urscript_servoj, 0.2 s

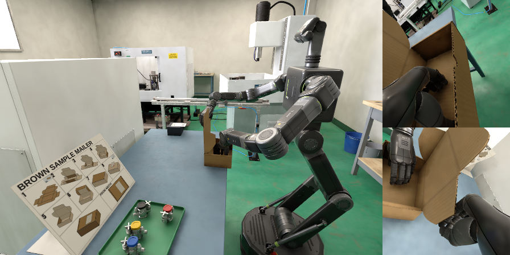R joints 53 40 -54 82 86 -60 -38, 531 -164 938, 4 8 -100, 44 89 9, 0, tips 15 42 124, 22 52 126, 4 50 125, -12 51 121, -27 53 109. L joints 51 37 -82 95 67 -41 -16, 409 58 816, 1 -1 -100, -34 94 -1, 73, tips 15 -2 124, 21 -91 125, 4 -88 124, -13 -92 122, -27 -91 108. Torso joints 377. Base. Camera 385 1133 1409, 18 -92 -34, -98 -19 -2
servoj([0.9217, 0.7023, -0.9477, 1.4287, 1.4935, -1.0394, -0.6637]) # right
rq_move(255) # right
set_thumb([0.015, 0.042, 0.124]) # right
set_index([0.022, 0.052, 0.126]) # right
set_middle([0.004, 0.050, 0.125]) # right
set_ring([-0.012, 0.051, 0.121]) # right
set_little([-0.027, 0.053, 0.109]) # right
servoj([0.8862, 0.6515, -1.4245, 1.6642, 1.1697, -0.7123, -0.2789]) # left
rq_move(60) # left
set_thumb([0.015, -0.002, 0.124]) # left
set_index([0.021, -0.091, 0.125]) # left
set_middle([0.004, -0.088, 0.124]) # left
set_ring([-0.013, -0.092, 0.122]) # left
set_little([-0.027, -0.091, 0.108]) # left
set_torso([0.377])
set_base([0.000, 0.000, 0.0000])

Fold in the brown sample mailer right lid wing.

servoj([0.9237, 0.7004, -0.9476, 1.4255, 1.4942, -1.0408, -0.6645]) # right
set_thumb([0.015, 0.045, 0.123]) # right
set_index([0.021, 0.050, 0.125]) # right
set_middle([0.004, 0.049, 0.125]) # right
set_ring([-0.012, 0.052, 0.121]) # right
servoj([0.8736, 0.6475, -1.4319, 1.6434, 1.1731, -0.7009, -0.2930]) # left
rq_move(61) # left
set_thumb([0.015, -0.005, 0.125]) # left
set_index([0.021, -0.090, 0.126]) # left
set_middle([0.003, -0.096, 0.126]) # left
set_little([-0.027, -0.092, 0.108]) # left
